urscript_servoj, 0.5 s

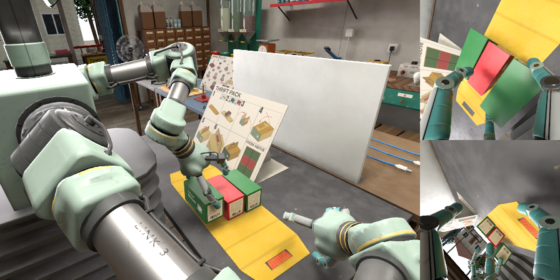R joints 41 74 -54 93 -71 61 -28, 484 -351 76, 32 71 -63, -92 7 -39, 108, tips 0 -62 146, 54 31 146, -53 31 146. L joints 101 -12 -108 121 -149 108 -17, 362 -102 112, 51 0 -86, -43 -87 -25, 119, tips 0 79 146, 37 -21 151, -69 -42 145. Torso joints 366. Base. Camera 71 -599 532, 45 78 -44, 85 -52 -4
servoj([0.7171, 1.2907, -0.9421, 1.6180, -1.2389, 1.0642, -0.4818]) # right
rq_move(61) # right
set_thumb([0.000, -0.062, 0.146]) # right
set_index([0.054, 0.031, 0.146]) # right
set_middle([-0.053, 0.031, 0.146]) # right
servoj([1.7554, -0.2101, -1.8869, 2.1193, -2.5970, 1.8868, -0.3028]) # left
rq_move(41) # left
set_thumb([0.000, 0.079, 0.146]) # left
set_index([0.037, -0.021, 0.151]) # left
set_middle([-0.069, -0.042, 0.145]) # left
set_torso([0.366])
set_base([0.000, 0.000, 0.0000])

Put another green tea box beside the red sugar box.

set_middle([-0.054, 0.031, 0.146]) # right
servoj([1.7016, -0.1994, -1.9570, 2.0992, -2.6762, 1.8366, -0.2772]) # left
rq_move(67) # left
set_thumb([0.001, 0.074, 0.148]) # left
set_middle([-0.062, -0.036, 0.148]) # left
set_base([0.000, 0.000, 0.0001])
